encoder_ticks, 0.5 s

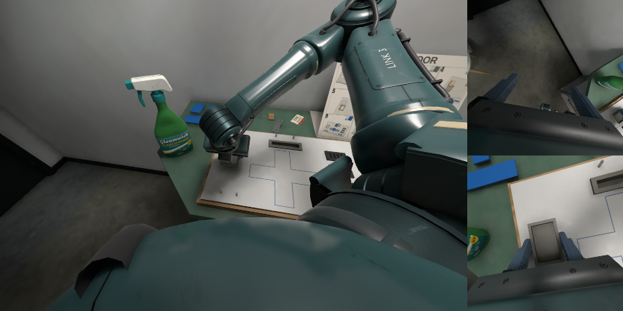R joints 112 39 -121 134 -110 86 -44, 379 -202 49, 35 -31 -88, -65 -76 0, 55. L joints 140 68 -99 120 -80 99 -122, 396 302 310, 46 7 -88, 14 -99 -1, 105. Torso joints 306. Base. Head -31 49. Camera 96 -40 418, 56 -34 -76, -52 -86 0
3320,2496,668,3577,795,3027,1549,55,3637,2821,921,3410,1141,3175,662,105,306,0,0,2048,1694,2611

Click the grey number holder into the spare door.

3294,2491,654,3571,765,3015,1557,42,3637,2822,921,3410,1141,3175,662,105,306,0,0,2048,1694,2611
